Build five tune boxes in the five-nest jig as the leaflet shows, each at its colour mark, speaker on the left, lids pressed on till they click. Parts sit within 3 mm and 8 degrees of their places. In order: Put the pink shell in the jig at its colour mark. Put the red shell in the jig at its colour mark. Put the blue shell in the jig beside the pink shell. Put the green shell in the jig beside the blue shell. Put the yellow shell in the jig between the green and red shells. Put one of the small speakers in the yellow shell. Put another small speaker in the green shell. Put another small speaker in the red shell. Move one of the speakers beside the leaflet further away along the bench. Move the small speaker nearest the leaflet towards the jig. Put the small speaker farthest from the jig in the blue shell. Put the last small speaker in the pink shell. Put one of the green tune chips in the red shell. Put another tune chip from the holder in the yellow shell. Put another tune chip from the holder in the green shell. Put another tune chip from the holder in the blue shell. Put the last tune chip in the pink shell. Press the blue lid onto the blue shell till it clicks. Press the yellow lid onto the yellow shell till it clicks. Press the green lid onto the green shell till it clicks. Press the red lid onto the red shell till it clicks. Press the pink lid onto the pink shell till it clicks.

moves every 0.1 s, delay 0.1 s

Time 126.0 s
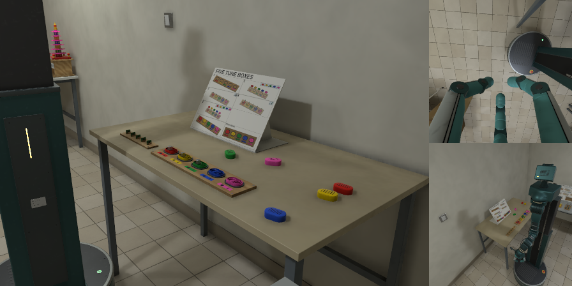C519 R271566649503600503522502403030t500476653i520512653m480512653e319537587

B555502523
B549502520
B541502517
B533501514
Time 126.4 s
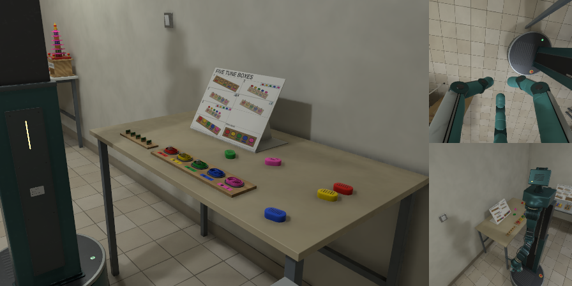C519 R253566663503600503529502404030t500476653i520512653m480512653e305537606

R502499498 B524501508
B516501505
hold
B502501498
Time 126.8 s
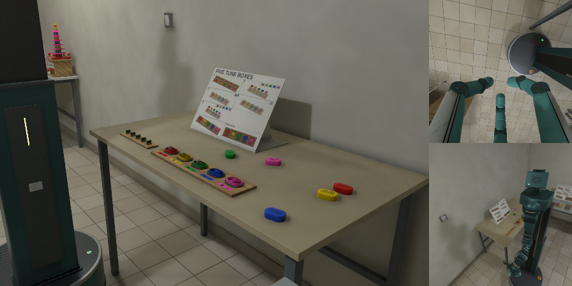C519 R245566669503600503532502405030t500476653i520512653m480512653e298537615

B503501495
B507501490
B510501484
B513501478
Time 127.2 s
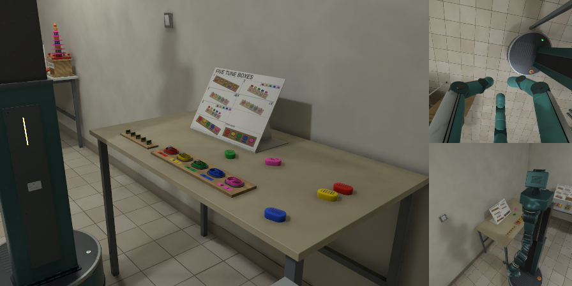C519 R246565671503600504530503405030t500476653i520512653m480512653e297537616

B515500472
R500500501 B518500467
B521500463
R501500500 B524500458
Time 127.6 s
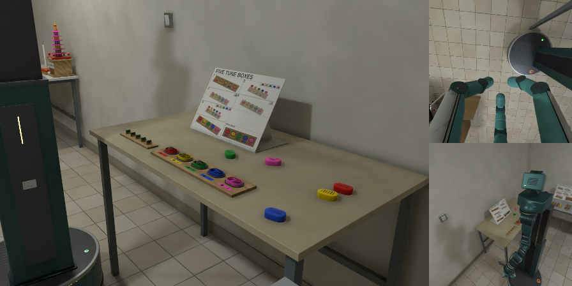C519 R247565681503600503523503403030t500476653i520512653m480512653e294537622

B526499452
B529499447
B531499443
R501500501500501501500 B534498439
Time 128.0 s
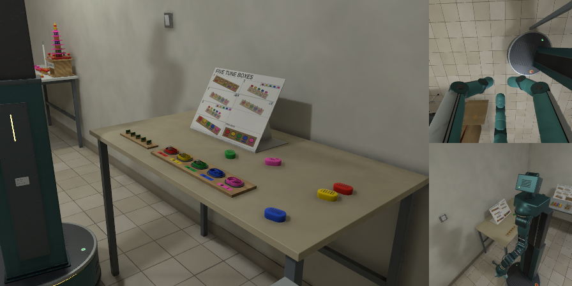C519 R251565698503600503510503401030t500476653i520512653m480512653e291537632

B536498434
R501500501500500500500 B538497432
R500500501 B540497429
B542497427
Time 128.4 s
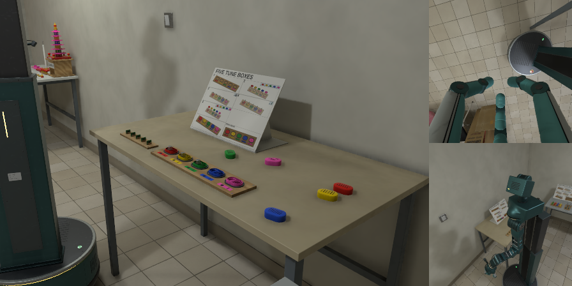C519 R261565719503600502491503400030t500476653i520512653m480512653e288537646

B544496424
B545496421
B547496421
B549495419
